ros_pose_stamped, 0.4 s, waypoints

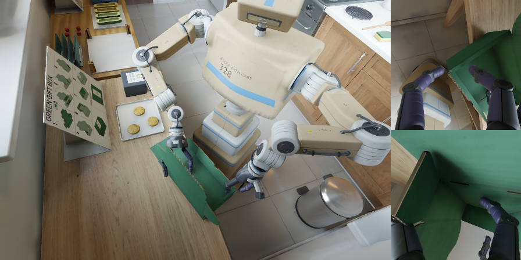R 511 40 780, 57 60 -56, -81 51 -28, 85, tips 0 -51 146, 0 51 147. L 444 264 851, 23 -9 -97, 75 -62 23, 43, tips 0 30 146, 0 -29 146. Base. Camera 778 284 1608, -47 -33 -82, -65 76 7
right_pose: {position: {x: 0.5111, y: 0.0399, z: 0.7801}, orientation: {x: -0.483, y: 0.740, z: 0.107, w: 0.455}}
right_gripper: {position: 0.0852}
right_thumb: {thumb_x: 0.0000, thumb_y: -0.0513, thumb_z: 0.1462}
right_index: {index_x: 0.0000, index_y: 0.0505, index_z: 0.1465}
left_pose: {position: {x: 0.4436, y: 0.2644, z: 0.8506}, orientation: {x: 0.897, y: 0.425, z: 0.086, w: 0.089}}
left_gripper: {position: 0.0426}
left_thumb: {thumb_x: 0.0000, thumb_y: 0.0300, thumb_z: 0.1462}
left_index: {index_x: 0.0000, index_y: -0.0292, index_z: 0.1463}
base: {forward: 0.0000, left: 0.0000, turn_left: 0.000}

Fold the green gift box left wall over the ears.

right_pose: {position: {x: 0.5092, y: 0.0397, z: 0.7712}, orientation: {x: -0.489, y: 0.739, z: 0.102, w: 0.452}}
right_gripper: {position: 0.0893}
right_thumb: {thumb_x: 0.0000, thumb_y: -0.0483, thumb_z: 0.1465}
right_index: {index_x: 0.0000, index_y: 0.0572, index_z: 0.1461}
left_pose: {position: {x: 0.4321, y: 0.2581, z: 0.8434}, orientation: {x: 0.773, y: 0.599, z: 0.097, w: 0.182}}
left_thumb: {thumb_x: 0.0000, thumb_y: 0.0299, thumb_z: 0.1462}
left_index: {index_x: 0.0000, index_y: -0.0299, index_z: 0.1458}
base: {forward: 0.0001, left: 0.0000, turn_left: 0.000}
